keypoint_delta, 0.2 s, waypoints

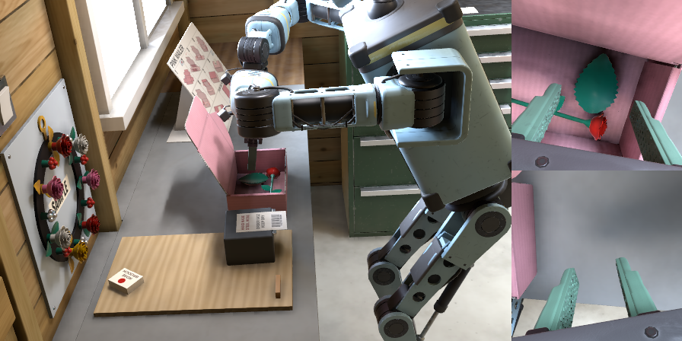R -54 799 1757, 0 100 0, -29 0 96, 40. L -78 838 1588, -14 99 1, 4 -1 100, 71. Base. Camera 920, -4 48 87, 100 8 0

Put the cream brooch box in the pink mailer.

R500500500 L503467473500500500493500500 B500500500
